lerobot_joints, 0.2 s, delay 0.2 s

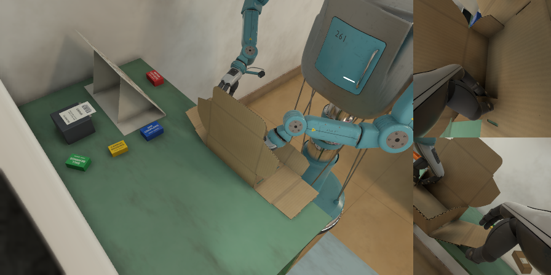R joints 20 64 -67 111 -53 -30 112, 426 -241 79, 48 20 -85, 81 28 52, 60, tips 16 10 124, 21 85 125, 4 86 126. L joints 26 7 -46 83 -4 -58 6, 502 50 25, 23 27 -93, -79 61 -2, 0, tips 16 -29 123, 20 -40 122, 4 -42 123. Torso joints 410. Base. Camera 961 472 849, -37 -56 -74, -85 53 2
{"right_j1.pos": 20.3, "right_j2.pos": 63.7, "right_j3.pos": -66.9, "right_j4.pos": 110.9, "right_j5.pos": -52.6, "right_j6.pos": -29.7, "right_j7.pos": 112.0, "right_grip.pos": 63, "right_thumb_x.pos": 16.4, "right_thumb_y.pos": 10.4, "right_thumb_z.pos": 124.2, "right_index_x.pos": 20.9, "right_index_y.pos": 85.2, "right_index_z.pos": 125.5, "right_middle_x.pos": 4.4, "right_middle_y.pos": 85.7, "right_middle_z.pos": 125.6, "left_j1.pos": 25.6, "left_j2.pos": 7.3, "left_j3.pos": -45.8, "left_j4.pos": 83.0, "left_j5.pos": -3.6, "left_j6.pos": -57.8, "left_j7.pos": 5.7, "left_grip.pos": 0, "left_thumb_x.pos": 16.0, "left_thumb_y.pos": -29.0, "left_thumb_z.pos": 123.3, "left_index_x.pos": 20.2, "left_index_y.pos": -40.4, "left_index_z.pos": 121.7, "left_middle_x.pos": 3.9, "left_middle_y.pos": -42.1, "left_middle_z.pos": 122.8, "t1.pos": 409.8, "forward.pos": 0.0, "left.pos": 0.0, "turn_left.pos": 0.0}

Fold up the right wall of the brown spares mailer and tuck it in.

{"right_j1.pos": 42.1, "right_j2.pos": 75.0, "right_j3.pos": -79.4, "right_j4.pos": 113.9, "right_j5.pos": 3.5, "right_j6.pos": -25.3, "right_j7.pos": 79.8, "right_grip.pos": 65, "right_thumb_x.pos": 15.3, "right_thumb_y.pos": 8.3, "right_thumb_z.pos": 124.2, "right_index_x.pos": 20.8, "right_index_y.pos": 85.0, "right_index_z.pos": 125.5, "right_middle_x.pos": 4.4, "right_middle_y.pos": 85.8, "right_middle_z.pos": 125.7, "left_j1.pos": 25.4, "left_j2.pos": 7.3, "left_j3.pos": -45.9, "left_j4.pos": 82.1, "left_j5.pos": -3.6, "left_j6.pos": -56.8, "left_j7.pos": 6.0, "left_grip.pos": 0, "left_thumb_x.pos": 23.6, "left_thumb_y.pos": -55.1, "left_thumb_z.pos": 113.4, "left_index_x.pos": 17.3, "left_index_y.pos": -21.8, "left_index_z.pos": 109.5, "left_middle_x.pos": 4.7, "left_middle_y.pos": -38.9, "left_middle_z.pos": 120.9, "t1.pos": 409.5, "forward.pos": 0.0, "left.pos": 0.0, "turn_left.pos": 0.0}
